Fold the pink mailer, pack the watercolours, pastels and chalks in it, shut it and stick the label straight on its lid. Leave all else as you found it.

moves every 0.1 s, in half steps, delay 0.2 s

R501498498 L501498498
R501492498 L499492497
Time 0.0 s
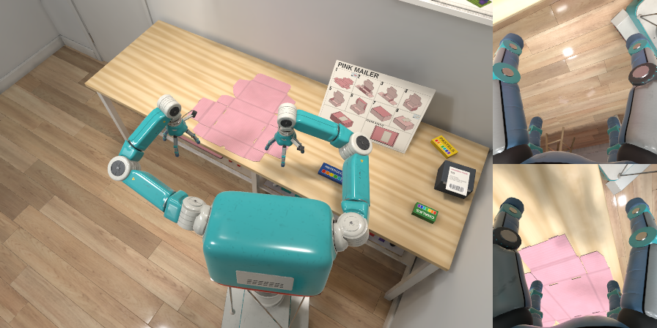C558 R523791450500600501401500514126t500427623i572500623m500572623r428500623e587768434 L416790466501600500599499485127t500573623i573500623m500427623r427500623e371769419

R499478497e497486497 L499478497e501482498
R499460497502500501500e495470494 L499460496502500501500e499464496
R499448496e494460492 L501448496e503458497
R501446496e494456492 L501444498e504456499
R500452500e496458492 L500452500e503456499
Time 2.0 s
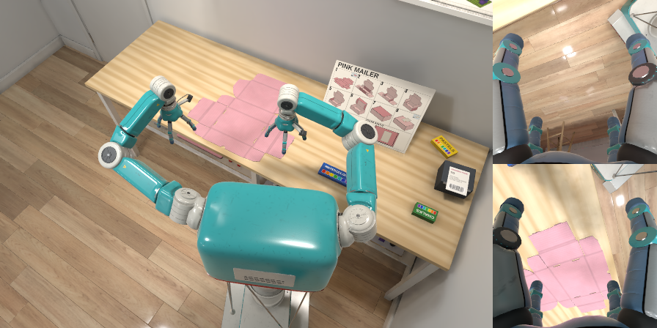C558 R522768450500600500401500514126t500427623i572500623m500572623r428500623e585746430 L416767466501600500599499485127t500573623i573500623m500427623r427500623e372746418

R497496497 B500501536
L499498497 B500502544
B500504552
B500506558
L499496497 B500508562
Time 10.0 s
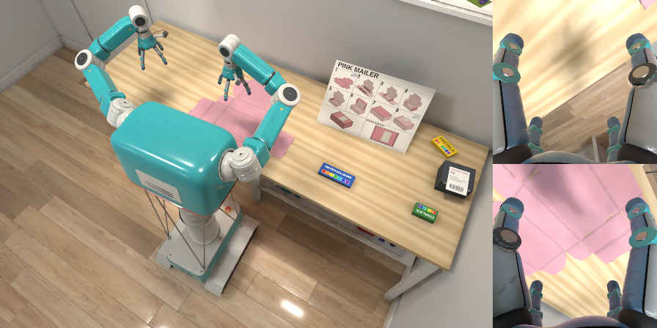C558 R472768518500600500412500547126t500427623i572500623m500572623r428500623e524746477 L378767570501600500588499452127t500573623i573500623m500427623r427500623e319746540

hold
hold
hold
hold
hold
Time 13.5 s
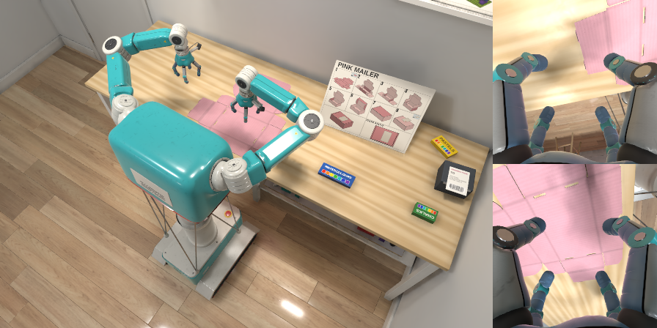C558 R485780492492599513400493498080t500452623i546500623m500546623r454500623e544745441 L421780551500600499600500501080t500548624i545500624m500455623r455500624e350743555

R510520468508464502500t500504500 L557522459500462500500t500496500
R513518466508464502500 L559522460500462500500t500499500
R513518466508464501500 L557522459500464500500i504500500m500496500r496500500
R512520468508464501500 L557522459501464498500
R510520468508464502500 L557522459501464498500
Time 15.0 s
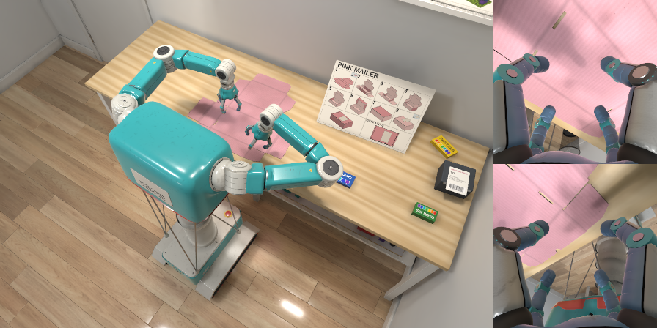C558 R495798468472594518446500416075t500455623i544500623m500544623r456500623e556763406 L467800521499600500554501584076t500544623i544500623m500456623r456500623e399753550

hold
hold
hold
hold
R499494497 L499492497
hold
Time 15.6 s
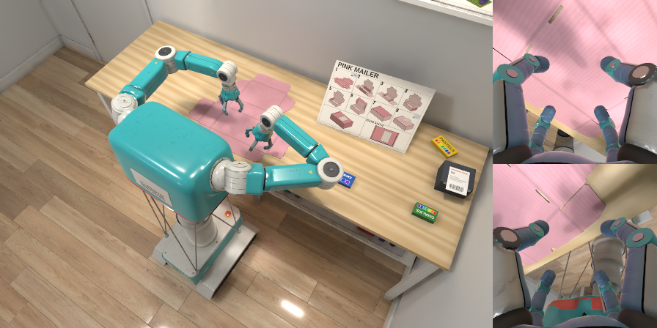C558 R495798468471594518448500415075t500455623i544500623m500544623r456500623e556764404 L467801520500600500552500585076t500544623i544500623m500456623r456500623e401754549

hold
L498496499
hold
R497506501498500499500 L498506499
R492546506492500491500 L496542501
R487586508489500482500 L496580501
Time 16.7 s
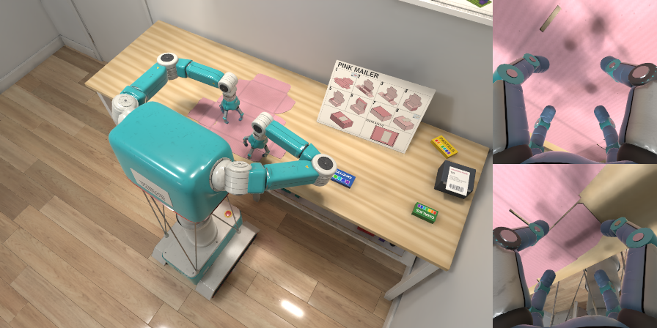C558 R492818470485598509448500415076t500455623i544500623m500544623r456500623e553774415 L466819521500600500552500585076t500544623i544500623m500456623r456500623e399764549

R498518499 L499518497
R498510499 L498510499
L498510499
hold
Ri501500502
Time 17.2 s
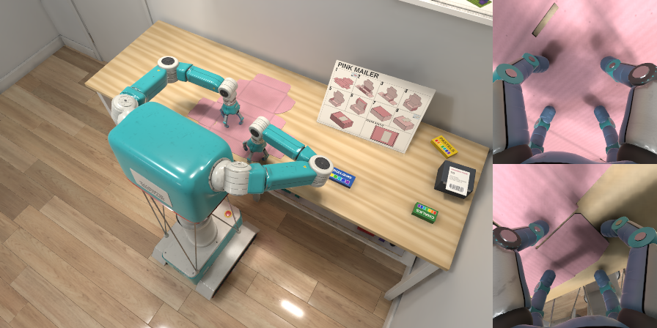C558 R492824470488599508448501415076t500455623i544500622m500544623r456500623e551777416 L466824521501600500552500585076t500544623i545500623m500456623r456500623e399767549

R497506501 L498510499
R490502505i501500503 L498514499
R484498510 L498518499r499500501
R482500511
R484502510i495500501
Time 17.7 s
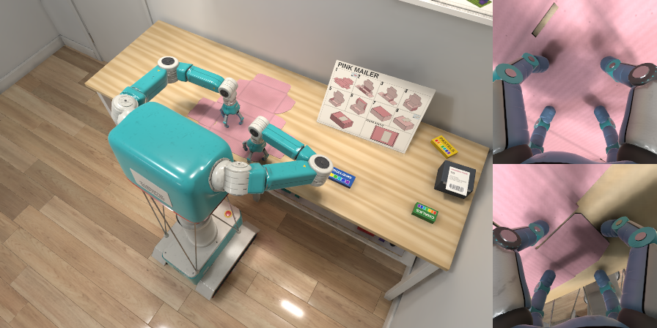C558 R491824470489599508448501415076t500455623i548500623m500544623r456500623e551778418 L466824521500600500552500585076t500544623i545500623m500456623r456500623e399767549

R489504507i490500501 L498518499
R494502505i487500501 Li499500501m500500501r498500501
R495498503i485500501
R495494503i484500500
R495488503i485500499
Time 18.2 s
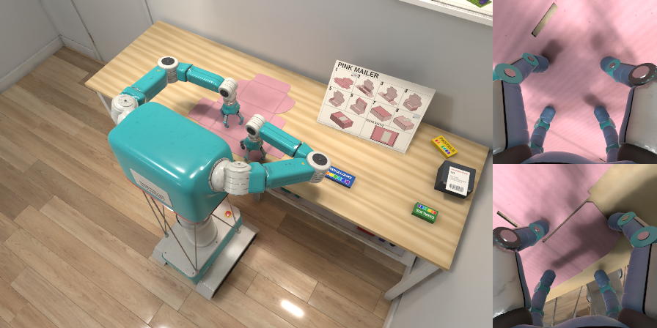C558 R489824472489599508448501415075t500455623i552500624m500544623r456500623e550778421 L466824521500600500552500585076t500544623i545500623m500456623r456500623e399767549

R495482503i485500499
R494478505i484500499 Li499500502
R492478506i483500498
R489474507i482500498 Li498500502m500500502
R484472510i481500497 Lr497500502
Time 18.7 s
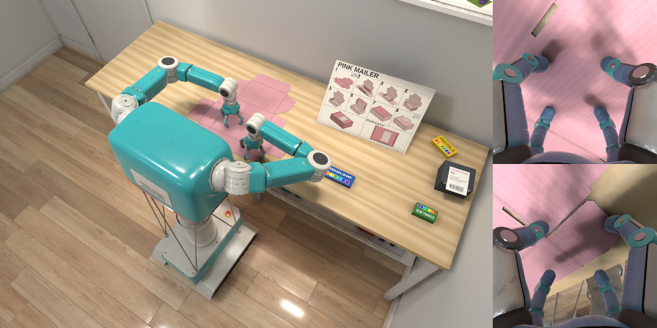C558 R488821472488599508448500415075t500456623i550500624m500544623r456500623e550777421 L466824521500600500552500585076t500544623i545500623m500456623r456500623e399767549

R482470511i479500497
R479470512i477500497 Lm500499501r497500501
R476470516i475500496
R484472512502500507500i473500496 Lr496500501
R515474492510500516500i472500496 Li498500500
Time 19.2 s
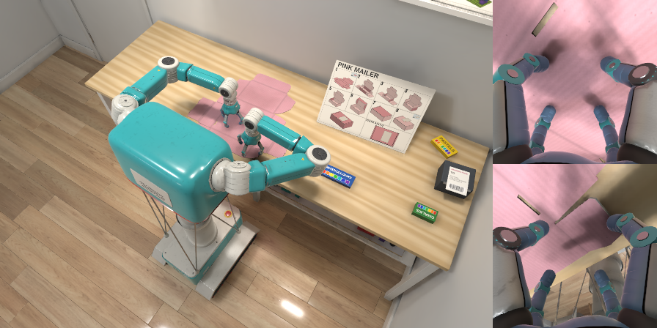C558 R486815473488599508448500415075t500456623i552500623m500544623r456500623e549774426 L466824521500600500552500585075t500544623i545500624m500456624r457500623e399767548

R544488474517500526500i473500496 Lm500499500
R555530465519500531500i481500497 Lr496500500
R545562470518500531500i508500502
R521552488518500529500i517500504
R501524503517500524500i517500503 Lr495500501
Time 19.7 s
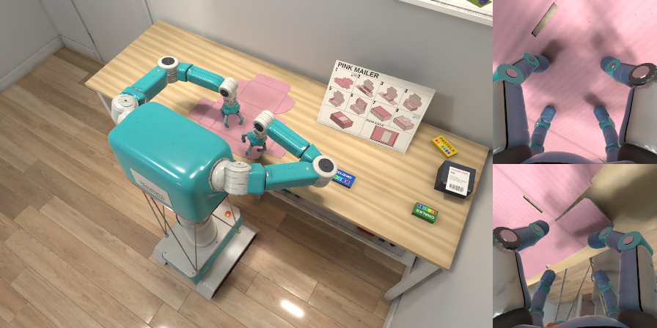C558 R492813470473595516447500415075t500456623i526500619m500544623r456500623e554774408 L466824521500600499552500585076t500544623i545500623m500456623r456500623e399767549

R497506503510500516500i510500501
R497500501i505500500
hold
hold
hold
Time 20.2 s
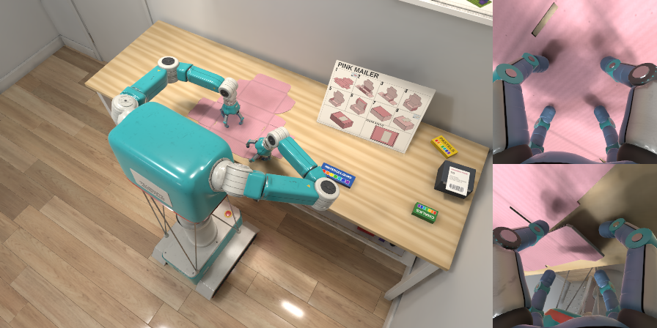C558 R493820469457586526448500415076t500455623i543500623m500544623r456500623e553779392 L466824521500600500552500585076t500544623i545500623m500456623r456500623e399767548

Ri502500500 Li497500501
R502500501 Lr494500501
hold
Ri503500501
Lm500499501
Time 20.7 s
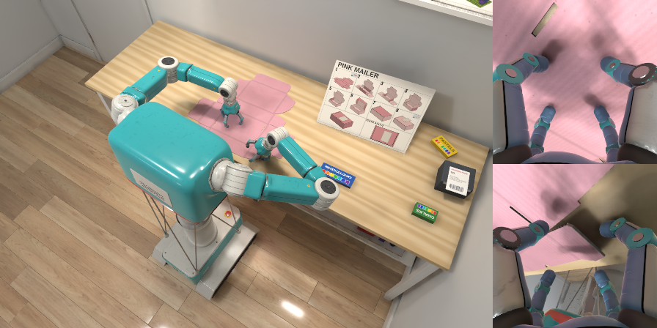C558 R493821469457586526448500415076t500455623i543500623m500544623r456500623e553779393 L466824521500600500552500585076t500544623i545500623m500456623r456500623e399767548

Ri504500501
hold
R494500506501500503500i505500501
R483498514503500505500 Lr493500501
R474498517505500506500
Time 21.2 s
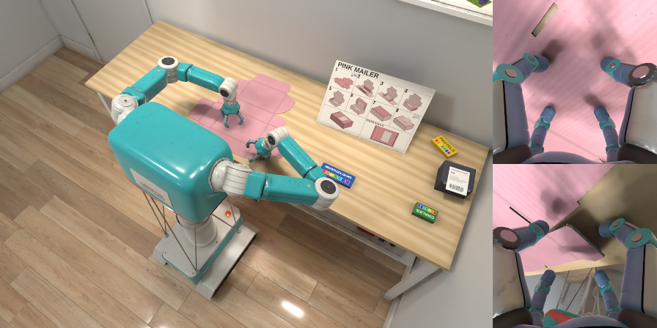C558 R493821469457587526448500415076t500455623i542500623m500544623r456500623e553779393 L466824521500600500552500585076t500544623i545500623m500456623r456500623e399767548

R472500516
R474490515495498494500i504500500
R478470516488498484500 Lm500498501
R471456520486500477500i501500500
R458452527486500477500
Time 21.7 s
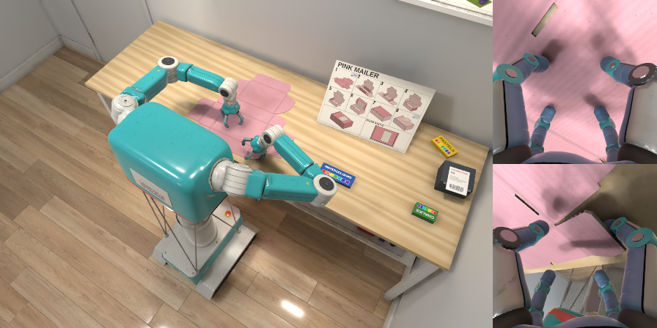C558 R488820472457586526448500415076t500455623i546500624m500544623r456500623e552781399 L466824521500600500552500585076t500544623i545500623m500456623r456500623e399767548

R444462537486500479500i498500500 Li496500500
R434482542488500479500i497500500 Lr492500501
R432506541488500479500i496500500
R437528539488500479500i495500500
R448540532490500484500i495500500 Li496500501
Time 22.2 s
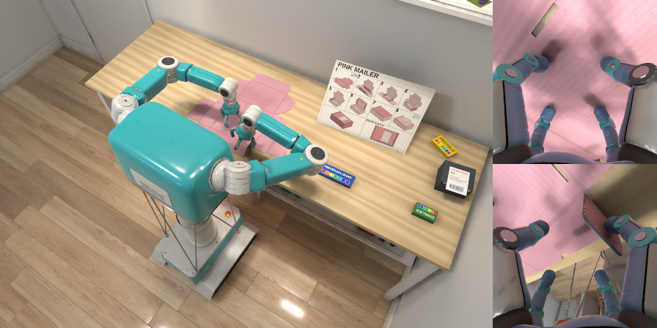C558 R476811480476596515448500415075t500455623i548500623m500544623r456500623e546776431 L466824521500600499552500585076t500544623i545500623m500456623r456500623e399767548

R463542524i495500500
R479536514i495500499 Lm500498500
R489528507
R495516503 Lr492500501
hold
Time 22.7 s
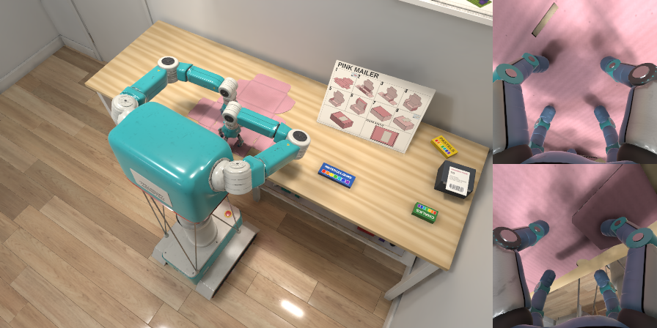C558 R464821487487599508448500415075t500456623i544500623m500544623r456500623e533779448 L466824521500600500552500585076t500544623i545500623m500456623r456500623e399767548

Ri497500502
Lm500498501
Ri497500503
hold
hold
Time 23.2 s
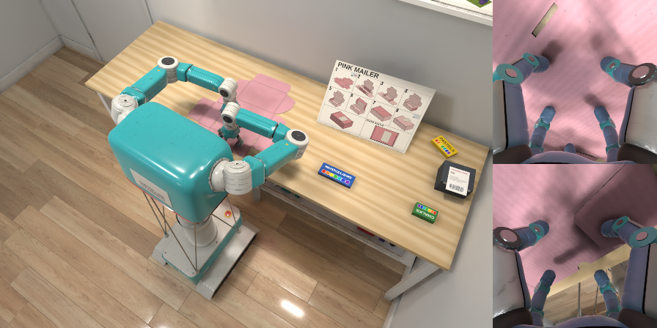C558 R463822487488599508448501415075t500456623i545500621m500544623r456500623e533779449 L466824521501600500552500585076t500544623i545500623m500456623r456500623e399767549

R500504500i497500503
R508484496
R518458491 Lr491500501
R533438481
R549434471
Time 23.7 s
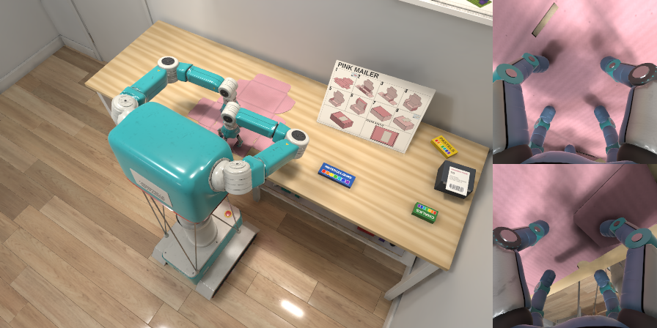C558 R464821487488599507448500415075t500456623i543500624m500544623r456500623e533778448 L466824521500600500552500585076t500544623i545500623m500456623r456500623e399767549

R568442459i502500499
R580454460i502500498e555476427 Li496500501
R585474502
R585492550i502500499
R586498573
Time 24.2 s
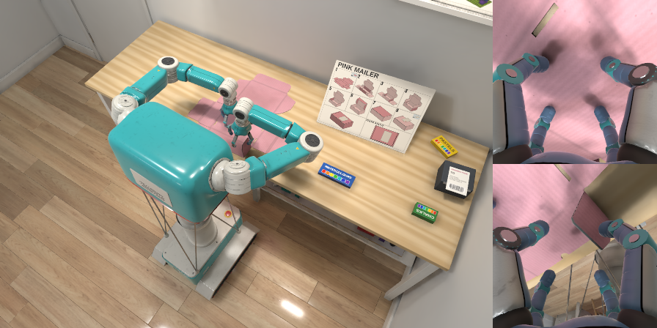C558 R478806479487599509448500415075t500456623i543500624m500544623r456500623e545770436 L466824521500600500552500585076t500544623i544500623m500456623r456500623e399767549

R585500575
R583506577
R580512578
R578522577
R574532576
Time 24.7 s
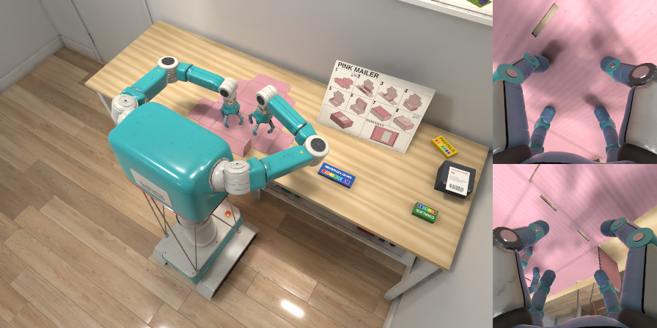C558 R501806496486599508448500415075t500456623i544500623m500544623r456500623e548767432 L466824521500600500552500585076t500544623i544500623m500456623r456500623e399767549

R564546569
R551558556
R530556531
R510546509
R502534501
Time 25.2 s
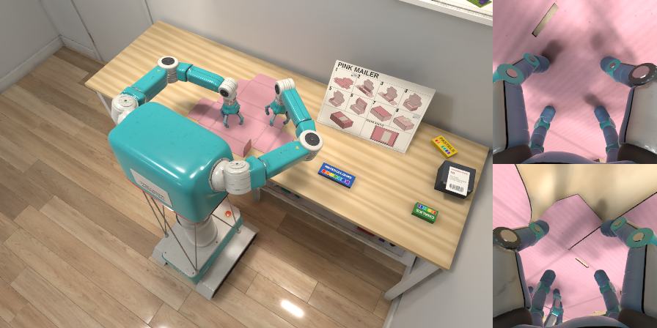C558 R519816515486599508448499415075t500456623i544500623m500544623r456500623e543770440 L466824521500600500552500585076t500544623i544500623m500456623r456500623e399767549

R498526499 L498520499i496500500
R499514502
hold
hold
Ri500500502
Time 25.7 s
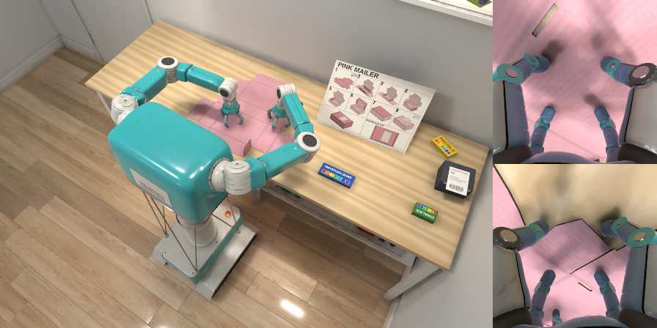C558 R521824516488599508448500415075t500456623i544500622m500544623r456500623e542774441 L466824521501600500552500585076t500544623i544500623m500456623r456500623e399767549

R497508503
R490504512 Lr492500500
R485502520i500500502
R483502522
R483504514 Li496500501
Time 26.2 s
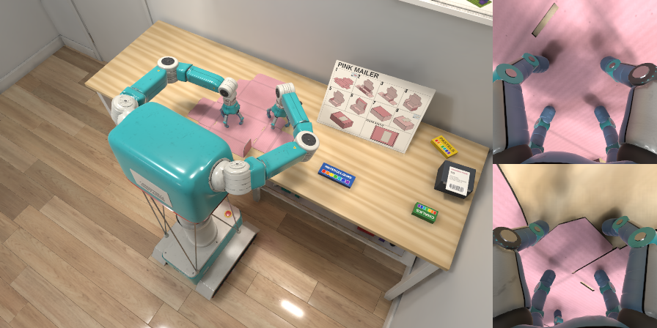C558 R520824517488599508448500415075t500456623i547500623m500544623r456500623e541773441 L466824521501600499552500585076t500544623i544500623m500456623r455500623e399767549

R487504506i495500501
Ri492500501
R495500503i489500501 Lr493500501
R495496503i488500500
R493490502i487500500
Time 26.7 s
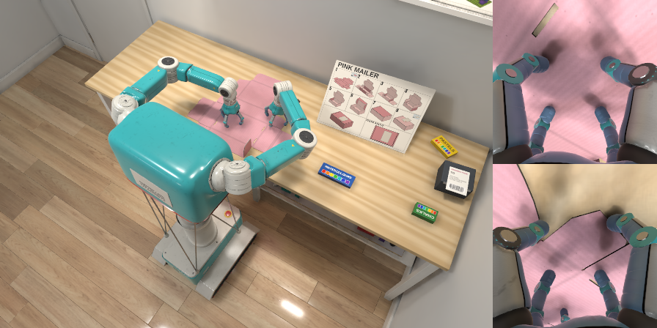C558 R518823520488599508448500415075t500456623i552500624m500544623r456500623e539773444 L466824521500600500552500585076t500544623i544500623m500455623r455500623e399767549

R493486502i488500500 Lr494500501
R491480503i487500499
R490478505i486500499
R487474506i484500498
R482472509i483500498
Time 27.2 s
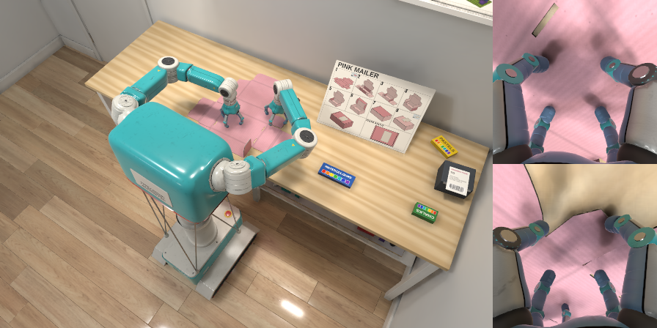C558 R518821520488599508448500415075t500456623i550500624m500544623r456500623e539772444 L466824521500600500552500585076t500544623i544500623m500455623r455500623e399767549

R480472510i482500498 Li496500501
R477472512i480500497 Lr495500501
R474470515i478500497
R477472512503500505500i476500497
R506476494508500515500i475500497
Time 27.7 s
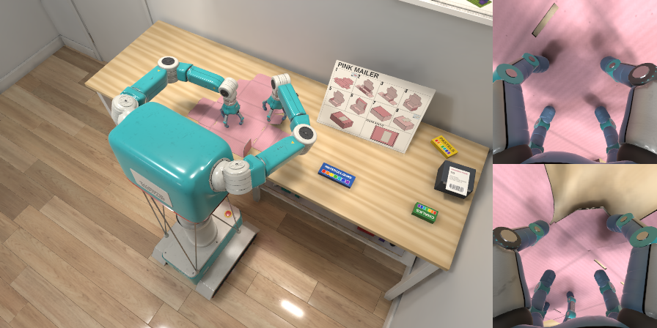C558 R515814521488599508448500415075t500456623i552500623m500544623r456500623e538769447 L466824521500600500552500585076t500544623i544500623m500455623r455500623e399767549

R540486475515498526500i475500497 Lm500499501
R553528466518500531500i481500497
R548562469518500529500i502500501e529552427 Lr496500502
R524556484518500529500i513500503
R503526499517500526500i516500503
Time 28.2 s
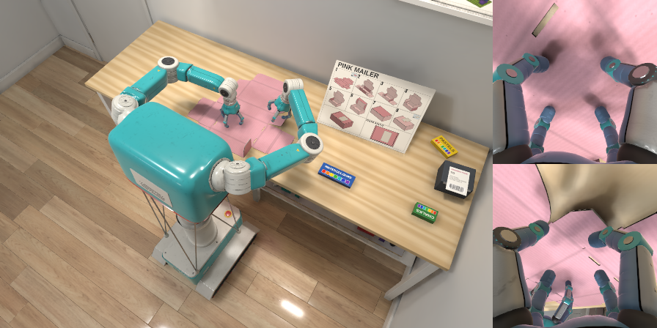C558 R521815517471594517448500415075t500456623i527500620m500544623r456500623e544772438 L466824521500600500552500585076t500544623i544500623m500456623r455500623e399767549

R494508505510500516500 Lr496500501
hold
Ri503500500
Ri503500500
R499498502501500503500i504500500
R489498507503500505500 Lr497500501
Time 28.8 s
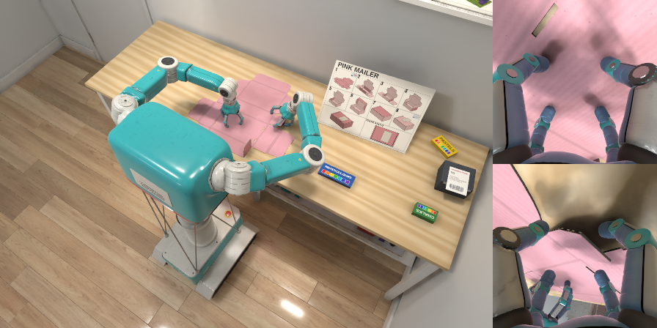C558 R522820517458587526448500415076t500455623i542500623m500544623r456500623e545780430 L466824521501600500552500585076t500544623i544500623m500456623r455500624e399767549

R479498514503500505500i504500500
R472500516503500505500
R474498517500500500500 Lr497500500
R476482516493500489500 Lm500499500
R476462516486500479500
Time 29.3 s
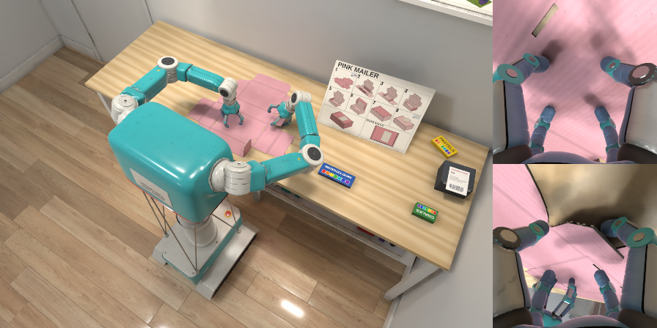C558 R518820519455585528448500415076t500455623i545500623m500544623r456500623e544781432 L466824521501600500552500585076t500544623i544500623m500456623r455500624e399767549

R468452521484500476500
R452454531486500477500i499500500 Lr498500501
R439470539488500479500
R434490542488500479500i497500500
R435516540488500479500i496500500
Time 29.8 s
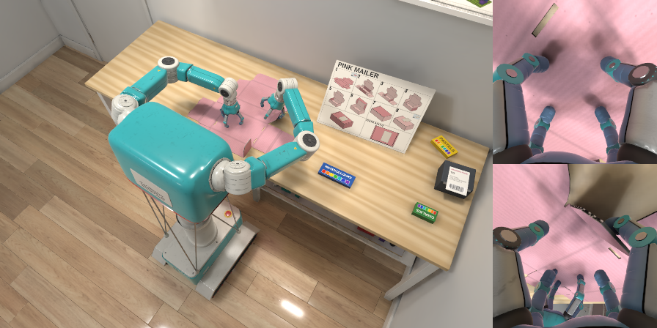C558 R508811525472594517448500415076t500455623i548500623m500544623r456500623e537770447 L466824521500600500552500585076t500544623i544500623m500455623r455500623e399767548

R440534538487500481500i495500500
R455544530492500487500i495500500 Lm500499501r499500501
R469542519i495500500
R484534510
R492524504i497500500
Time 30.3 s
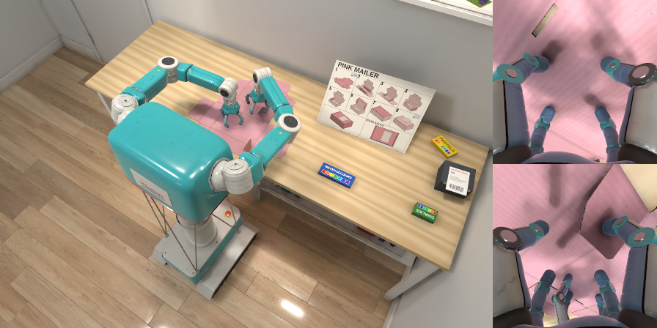C558 R494817534487599508448500415075t500455623i546500623m500544623r456500623e524769460 L466824521500600500552500585076t500544623i544500623m500455623r455500623e399767548

R497512503
hold
Ri497500502
Lr500500502
hold
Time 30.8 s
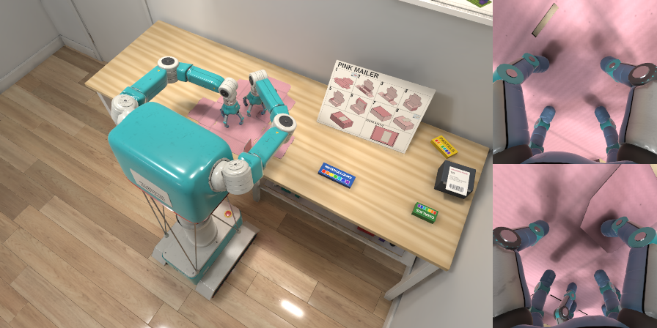C558 R492822535488599508448500415075t500455623i545500622m500544623r456500623e521771462 L466824521500600500552500585076t500544623i544500623m500455623r455500623e399767548

Lr500500501
hold
hold
R508484496i497500502
R518458491e528478486
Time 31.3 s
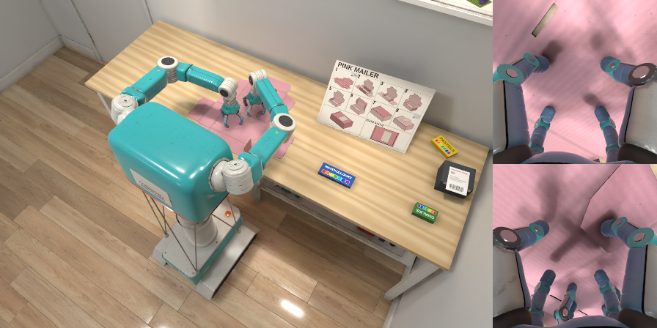C558 R492821535489599507448501415075t500455623i545500623m500544623r456500623e521771462 L466824521501600500552500585076t500544623i544500623m500456623r455500623e399767549

R535438482
R550434470501500503500 Lr501500501
R568442459i502500499 Lm500500501
R576454451
R568478444
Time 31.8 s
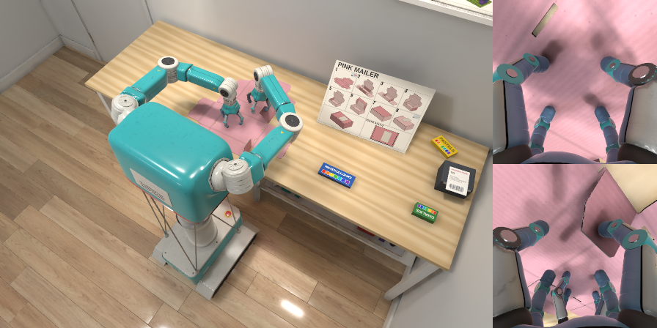C558 R499811531487599508448501415075t500455623i542500625m500544623r456500623e528765458 L466824521500600500552500585076t500544623i544500623m500455623r455500623e399767549

R553498439
R545504439 Li496500500
R545506439
R545506439
R541506436
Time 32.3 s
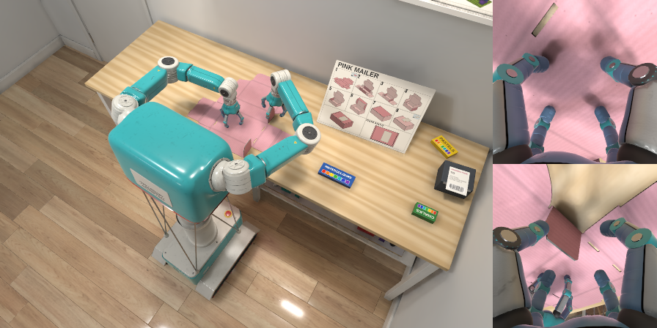C558 R516806514487599509448501415075t500455623i544500624m500544623r456500623e545765439 L466824521500600499552500585076t500544623i544500623m500456623r455500623e399767549

R526510426
R510516417e531502422 Lr502500500
R500520414 Lm500499500
R499528418 Lm500499500
R499546445 Li496500501m500500501
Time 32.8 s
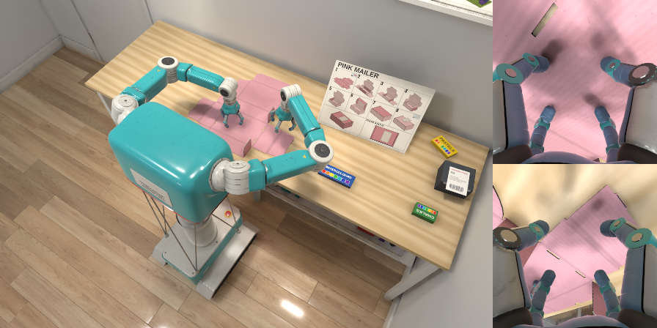C558 R524809496487599509448501415075t500455623i544500624m500544623r456500623e552767423 L466824521500600499552501585076t500544623i545500623m500455623r455500623e399767549

R500560475 Lm500500501r502500501
R500550494
R501530498
R500520500
R500518500 Lr503500501
